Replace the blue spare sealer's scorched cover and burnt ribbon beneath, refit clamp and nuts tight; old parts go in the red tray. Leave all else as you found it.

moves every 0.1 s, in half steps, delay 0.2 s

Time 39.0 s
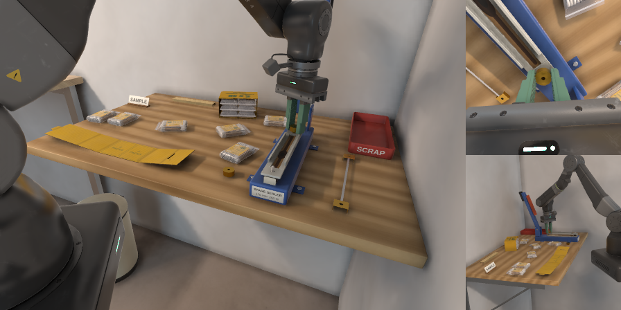C529 R539566398500600500443500582022e479448359

hold
hold
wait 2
R499498498500508500500
R499498498500548500500
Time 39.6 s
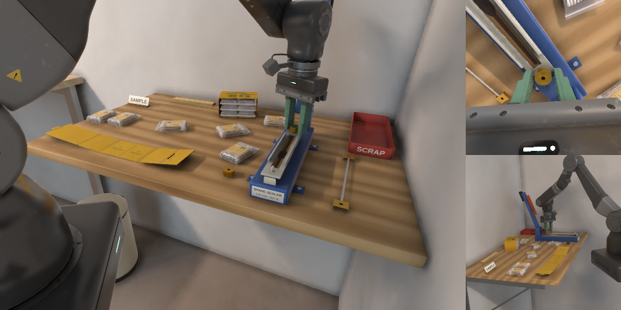C529 R539566398500600500443500582032e479448358

R499498498500592500500
R498498499500612500500
R498498499501616498500
R499498498501616498500
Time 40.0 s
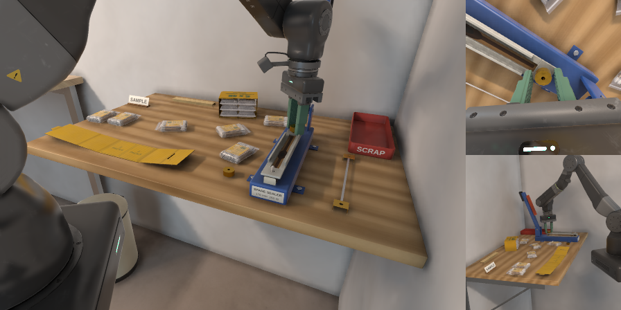C529 R539566398500600500486500599032e479448358

R499498498500616500500
R499498498500616500500
R499500498500616500500
R497498497500616500500
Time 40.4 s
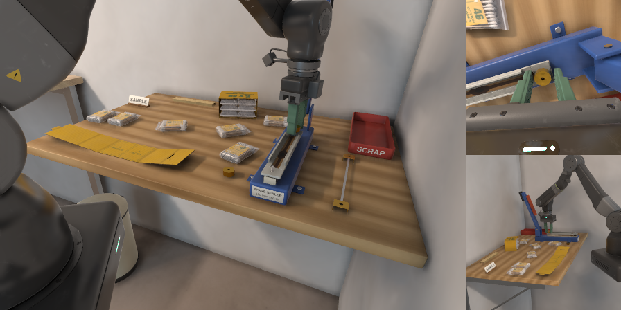C529 R539566398500600500566500575032e479448359

R499498498500616500500
R499498498500616500500
R499498498500616500500
R498498499500616500500
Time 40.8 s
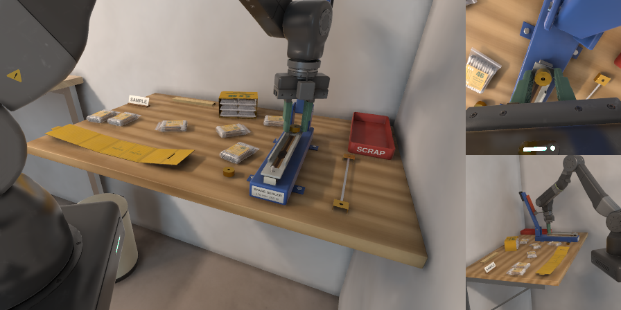C529 R538566398500600499600500508032e479448359

R498498499500616500500
R499498498500616500500
R499498498500616500500
R499498498501616498500
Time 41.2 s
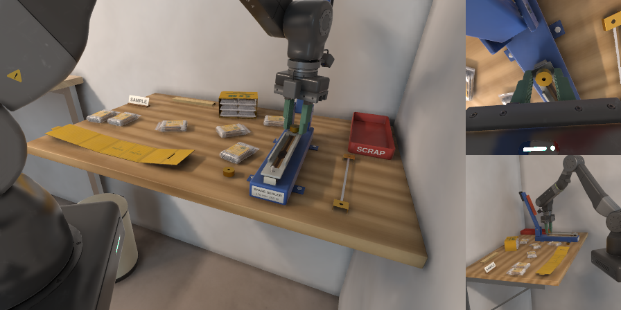C529 R538566398499600500562500422032e479448359

R499498498501616498500
R499498498500616500500
R499498498500616500500
R499498498500616500500
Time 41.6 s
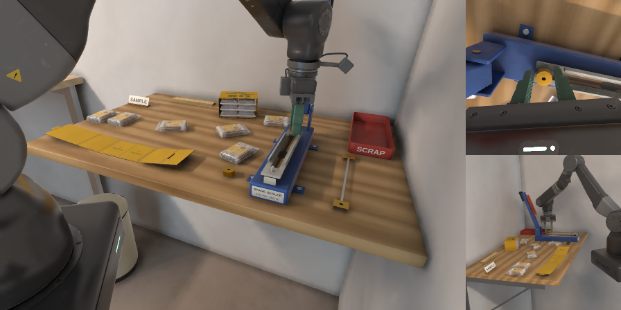C529 R538566398500600500491500400032e479448358

R498498499500616500500
R499498498500616500500
R499500498501608498500
R499498498501568498500
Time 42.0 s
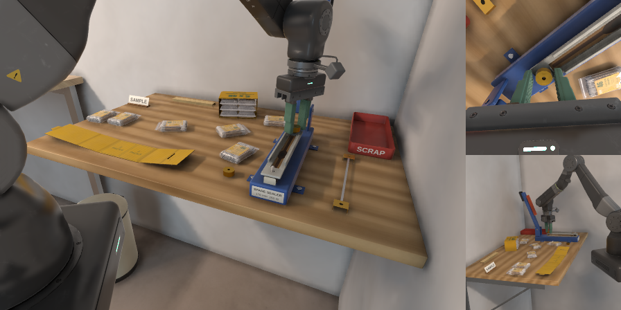C529 R538566398500600500412500452032e479448358

hold
R499498498500504500500
hold
hold
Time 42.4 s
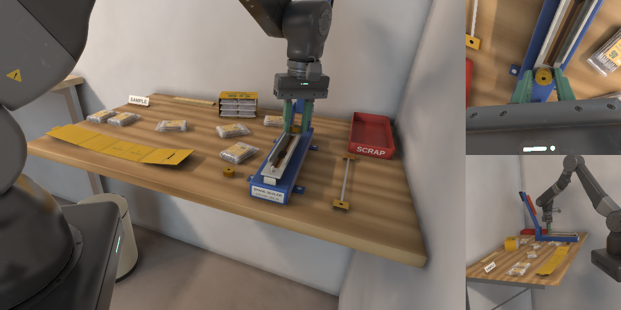C529 R538566398500600500400500491032e479448358

R498498499502498501468
hold
R499498498500500500500
hold
hold
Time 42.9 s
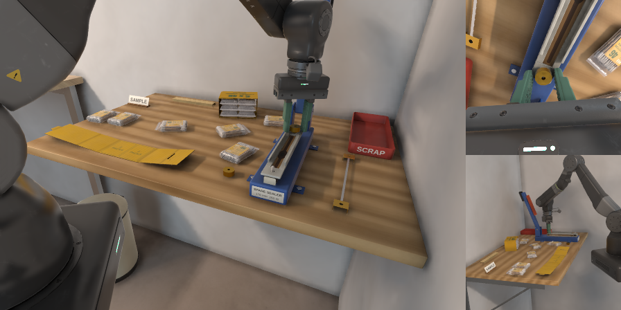C529 R538566398500600500400500491032e479448358

hold
R499498498500492500500
R499498498500452500500
R499498498500408500500
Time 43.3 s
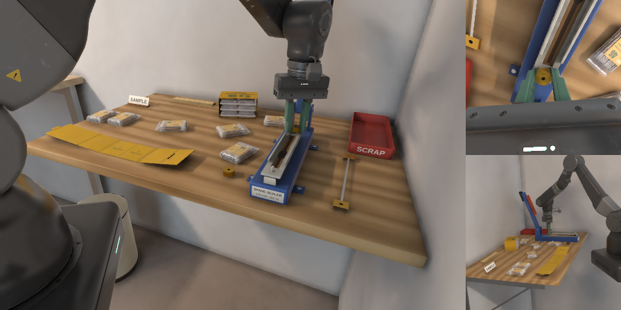C529 R538566398500600500400500491024e479448358

R499498498500388500500
R501498498500384500500
R501498498500384500500
R501498498502384501500
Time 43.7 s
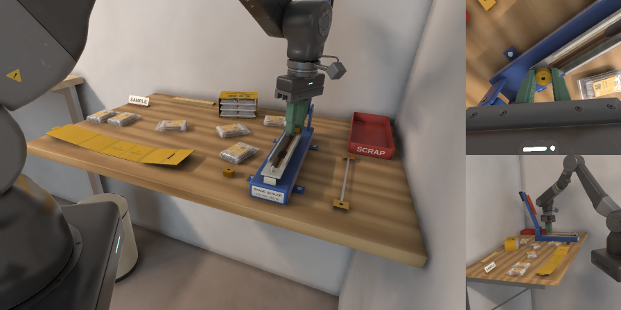C529 R538566398500600500428500431023e479448358

R501498498502384501500
R501498498500384500500
R501498498501384498500
R500498500502384499500
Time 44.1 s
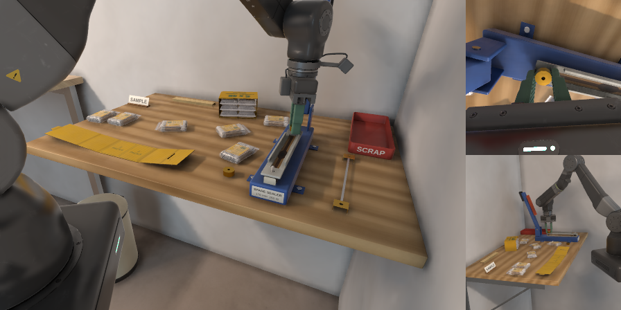C529 R538566398499600500507500400023e479448358

R500498500500384500500
R500498500500384500500
R500498500502384501500
R500498500502384501500
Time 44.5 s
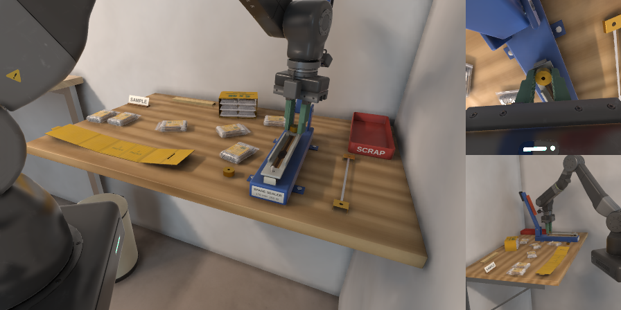C529 R538566398499600499581500441023e479448359

R500498500502384501500
R500498500502384501500
R500498500502384501500
R500498500500384500500
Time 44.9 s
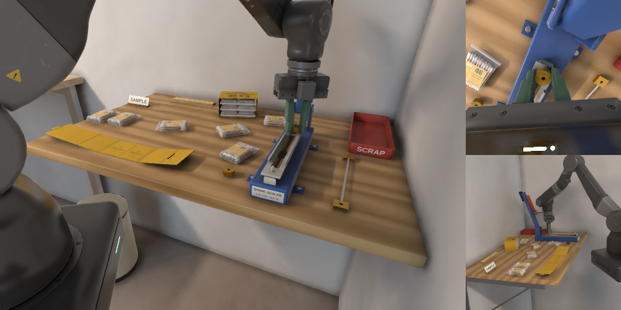C529 R538566398500600499597500523023e479448358

R498498499500384500500
R498498499500384500500
R498498499500384500500
R498498499500384500500
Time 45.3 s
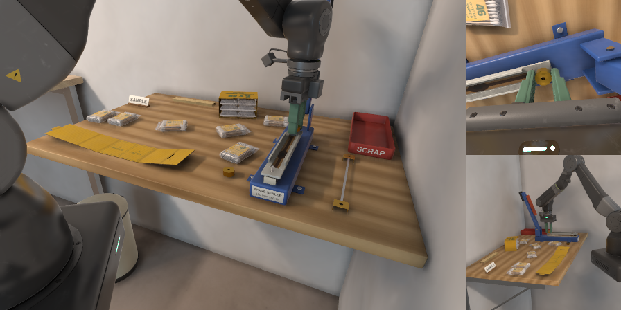C529 R539566398500600499545500589023e479448358

R498498499500384500500
R498498499500392500500
R498498499500432500500
R498498499500474500500
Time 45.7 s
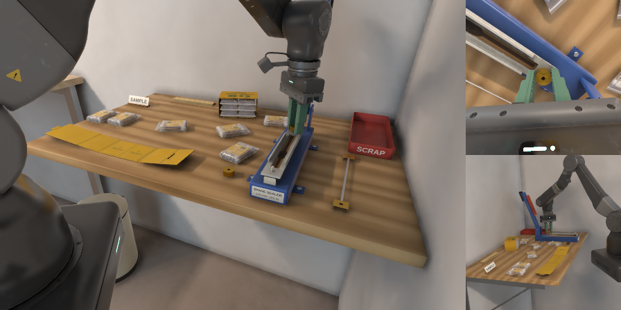C529 R539566398501600500461500592023e479448358

hold
hold
R499498498500502500510
R499498498500502500508
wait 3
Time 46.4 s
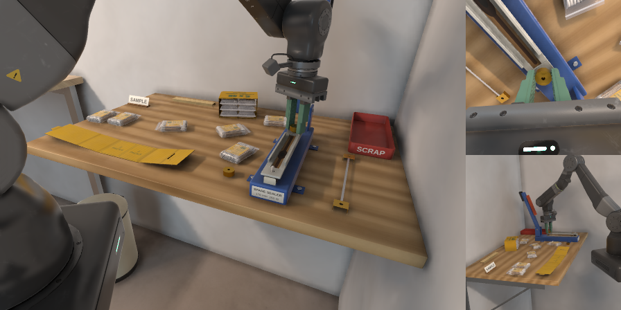C529 R539566398501600500443500582023e479448358

hold
R499498498500508500500
R499498498500548500500
R499498498500592500500
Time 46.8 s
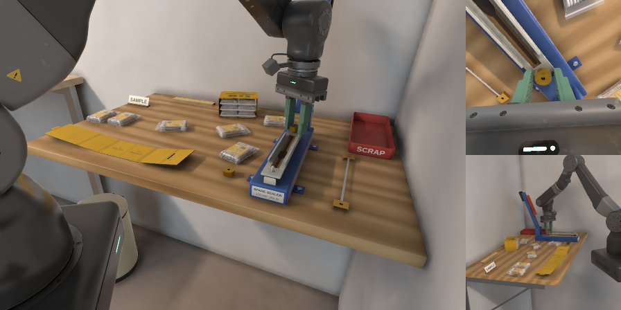C529 R539566398500600500443500582031e479448358

R499498498500612500500
R498498499500616500500
R498498499500616500500
R499498498500616500500
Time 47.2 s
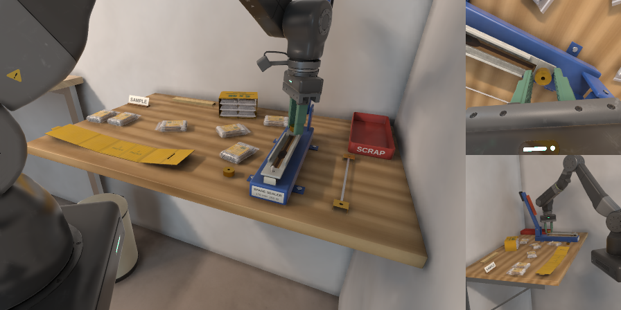C529 R539565398500600499497501600031e479448358

R499498498501616498500
R499498498501616498500
R497498497500616500500
R499498498500616500500
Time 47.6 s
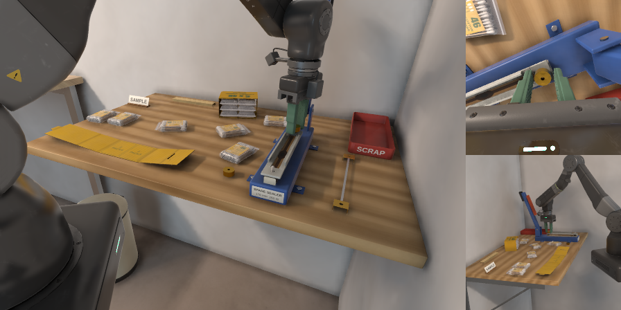C529 R539565398500600500574500567031e479448358

R499498498500616500500
R498498499500616500500
R499498498500616500500
R499500498500616500500
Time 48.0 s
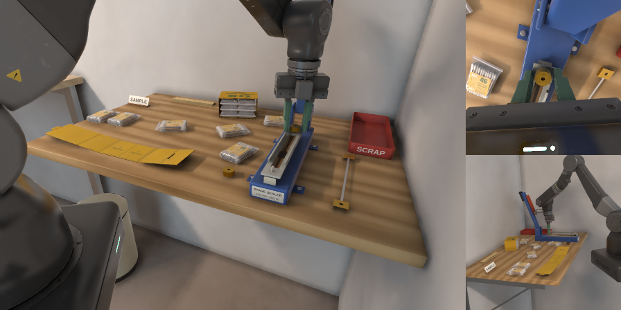C529 R538565398500600500599500486031e479448358

R499500498500616500500
R498498499500616500500
R499498498500616500500
R499498498501616498500
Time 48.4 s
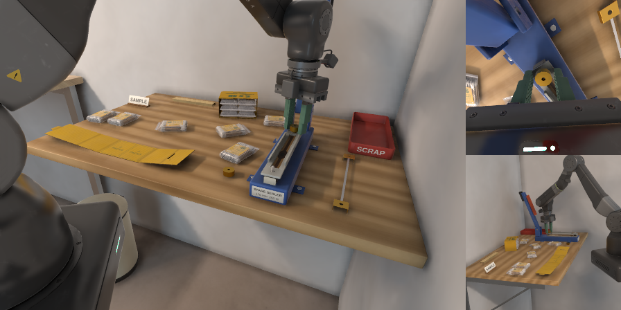C529 R538566398499600500553500415031e479448359

R499498498501616498500
R498498499500616500500
R499498498502616501500
R499498498500616500500
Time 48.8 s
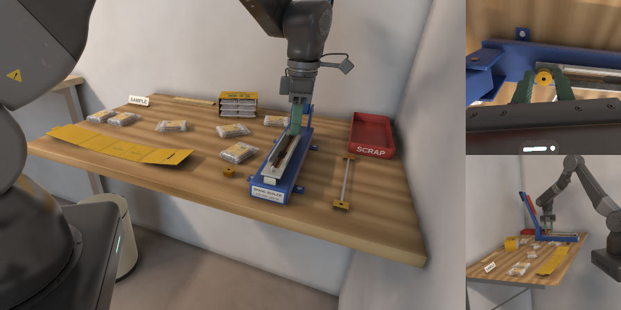C529 R538566398500600500469500405031e479448358

R499498498500616500500
R498498499501608498500
R499498498501568498500
R499498498500524500500
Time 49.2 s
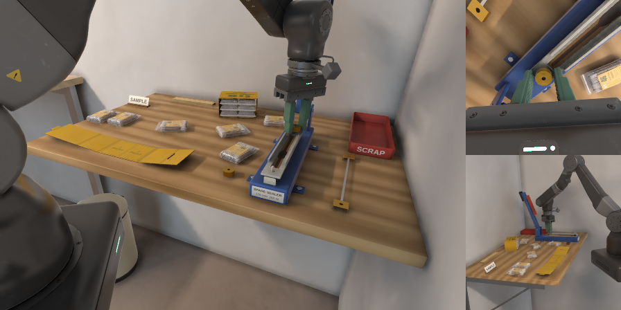C529 R538566398500600500407500462031e479448358

hold
hold
R499498498500498500468
hold
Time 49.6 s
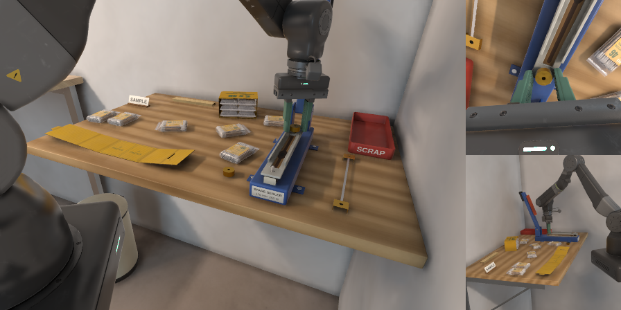C529 R539566398500600500400500492031e479448358

R499498498
hold
hold
hold
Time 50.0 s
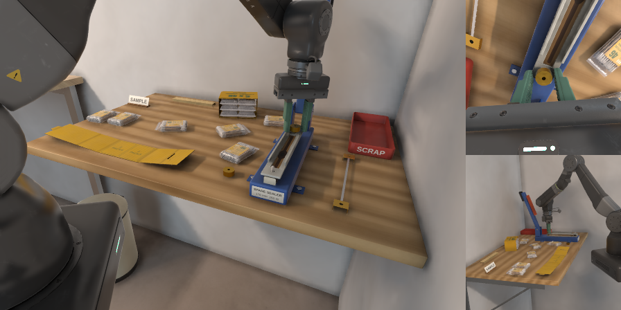C529 R539566398500600500400500491026e479448358

R499498498501474498500
R499498498501428498500
R499498498500396500500
R501498498500386500500
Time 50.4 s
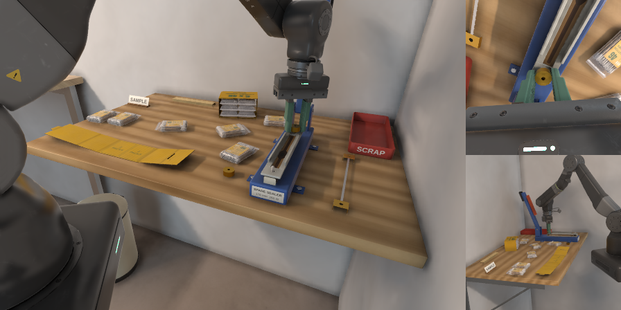C529 R538566398500600500401500484024e479448358

R501498498500384500500
R501498498500384500500
R501498498500384500500
R501498498500384500500
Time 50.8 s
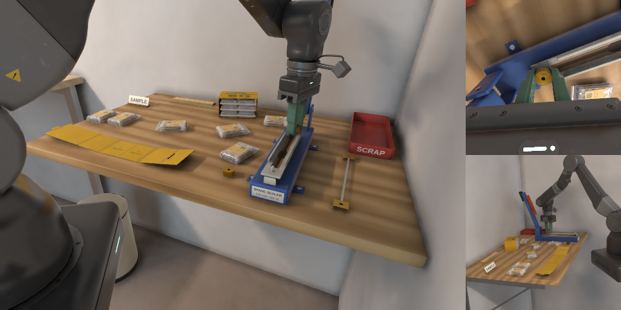C529 R538566398500600500445500417024e479448358

R501498498500384500500
R500498500500384500500
R500498500500384500500
R500498500500384500500
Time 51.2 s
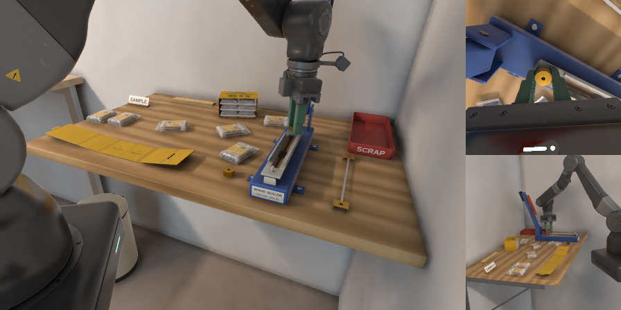C529 R538566398500600500528500404024e479448358

R500498500500384500500
R500498500500384500500
R500498500500384500500
R500498500500384500500
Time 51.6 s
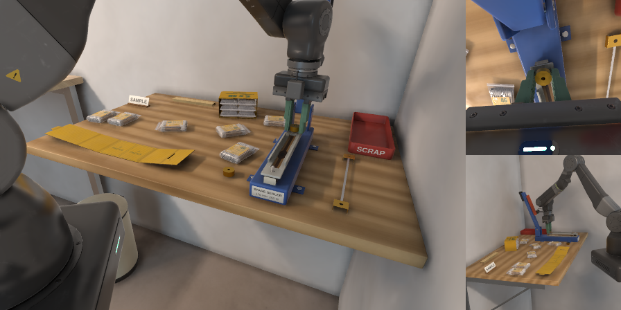C529 R538566398500600500591500459024e479448358

R500498500502384501500
R500498500502384501500
R498498499500384500500
R498498499500382500500
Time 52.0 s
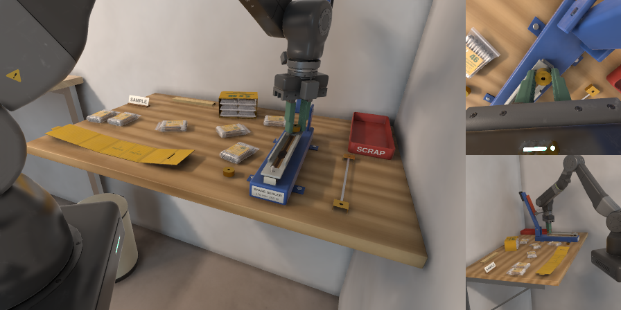C529 R538565398500600499590500544024e479448358

R498498499500382500500
R498498499500384500500
R498498499500384500500
R498498499500384500500
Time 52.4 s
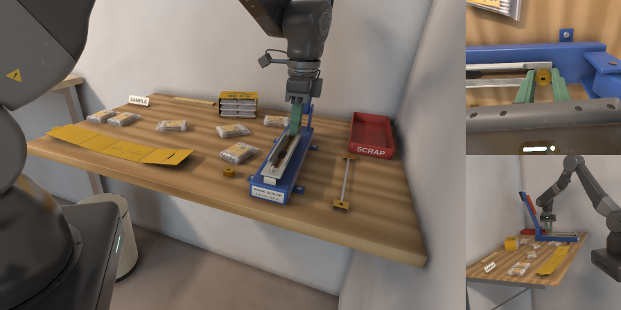C529 R539565398500600500524500597024e479448358

R498498499500410500500
R498498499500456500500
hold
hold
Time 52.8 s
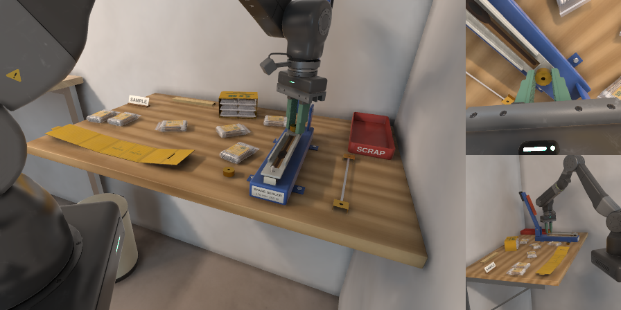C529 R539565398501600500447500585024e479447358

R499498498500502500510
R499498498500502500508
hold
R498498499500500500500
hold
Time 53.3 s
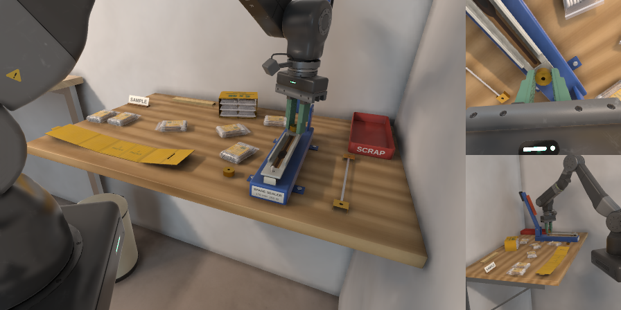C529 R539565398501600500443500582024e479447358

hold
R499498496500508500500
R499498498500546500500
R499498498500586500500
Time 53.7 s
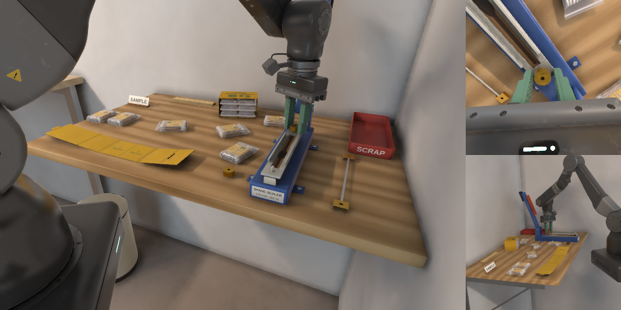C529 R538565398500600500444500583032e479448358

R499498498500606500500
R499498498500610500500
R499498498500610500500
R499498498500610500500
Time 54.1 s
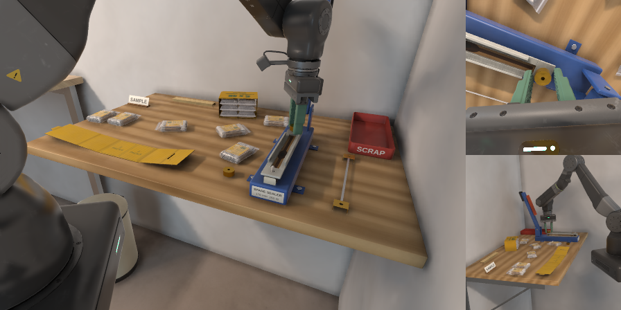C529 R539565398500600500504500600032e479448358

R499498498500610500500
R499498498500610500500
R499498498500610500500
R498498499500610500500
